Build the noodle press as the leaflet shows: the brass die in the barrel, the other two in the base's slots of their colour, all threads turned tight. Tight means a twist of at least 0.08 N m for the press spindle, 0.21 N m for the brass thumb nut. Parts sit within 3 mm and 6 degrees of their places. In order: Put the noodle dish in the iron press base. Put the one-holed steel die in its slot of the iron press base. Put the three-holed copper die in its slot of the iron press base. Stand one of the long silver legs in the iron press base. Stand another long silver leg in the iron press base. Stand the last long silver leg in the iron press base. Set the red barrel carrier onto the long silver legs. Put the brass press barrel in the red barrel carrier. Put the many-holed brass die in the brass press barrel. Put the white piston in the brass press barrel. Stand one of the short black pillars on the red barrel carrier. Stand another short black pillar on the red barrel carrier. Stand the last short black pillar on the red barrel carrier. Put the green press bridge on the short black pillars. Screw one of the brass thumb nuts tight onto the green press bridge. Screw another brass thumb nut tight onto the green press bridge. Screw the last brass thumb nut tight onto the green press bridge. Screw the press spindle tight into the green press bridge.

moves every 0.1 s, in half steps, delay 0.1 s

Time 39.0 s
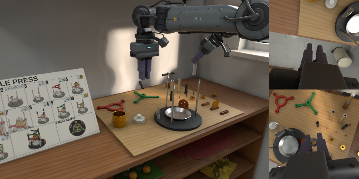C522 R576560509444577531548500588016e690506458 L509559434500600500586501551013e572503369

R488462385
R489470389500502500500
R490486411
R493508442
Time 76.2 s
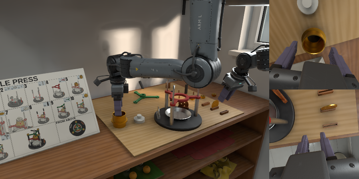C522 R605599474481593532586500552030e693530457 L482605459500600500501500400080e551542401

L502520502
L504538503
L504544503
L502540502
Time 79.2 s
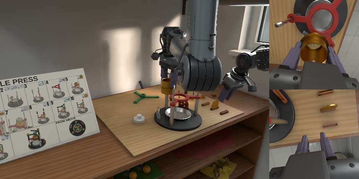C522 R605599474481593532586500551030e693530457 L542578471500600500545500411061e542538382

L539530508500492500500
L515522504
hold
hold
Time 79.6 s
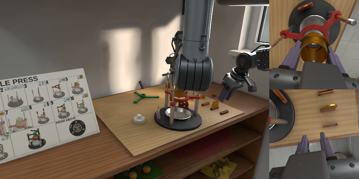C522 R605599474481593532586500552030e693530457 L552583473500600500551500414061e539539384

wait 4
L498498500
hold
hold
hold
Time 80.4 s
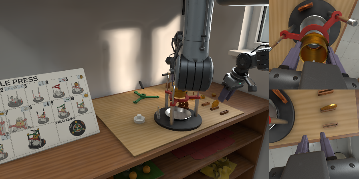C522 R605599474481593532586500552030e693530457 L552583473500600500551500414061e539539384

L501508504
L503518505
L504522503
L500522500
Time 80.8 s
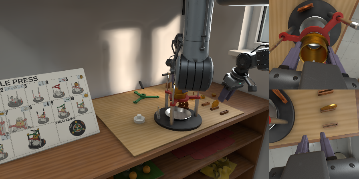C522 R605599474481593532586500552030e693530457 L553586474500600500551500414061e540539384

L498524500
L500526500
L500516498
hold
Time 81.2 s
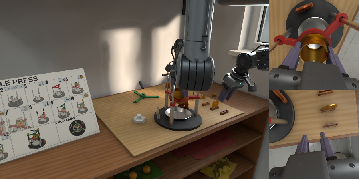C522 R605599474481593532586500551030e693530457 L553591474500600500551500414062e540539384

hold
L500504498
R500500500500500500540 L500506498500500500513
hold
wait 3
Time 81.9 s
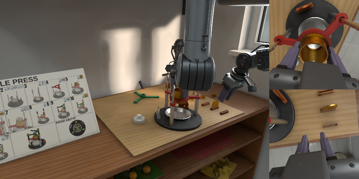C522 R605599474481593532586500552032e693530457 L553592474500600500551500414074e541539384

hold
hold
hold
L500496500
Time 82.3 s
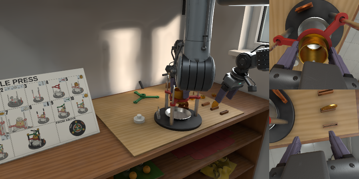C522 R605599474481593532586500551070e693530457 L553592474500600500551500414074e541539384

L500476500
R502502502502500500500 L496452499498498500500
R506508513508500503500 L476432498500490500500e489502504
R514516526515500508500 L452426495500480500500e490500500
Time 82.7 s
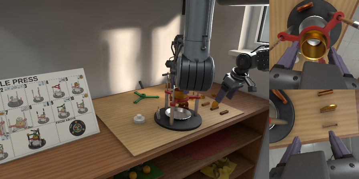C522 R605599474480592533586500551070e693529457 L552585473500600500553500415074e540539384

R522524542524500516500 L419442487500474500500
R528530551529500519500 L397466484500474500500
R528534553531500519500 L385496482500474500500
R521534548529500519500 L379518481500474502500
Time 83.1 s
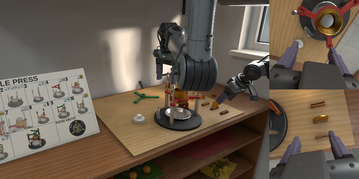C522 R610605484470582550586500551070e700526463 L533574471500600500568500426074e541539383

R510532538520500511500 L379530481498474502500
R500526524509500506500 L381532481500474502500
R498514514 L385530484500474502500
L395528484500478500500
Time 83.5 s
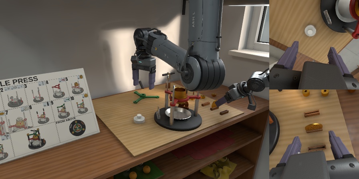C522 R612611491464572560586500551070e700526466 L507580466500600500581500441074e546540386

R500500500 L417522487500482500500
L443516491500488502500
L470510495500494502500
hold
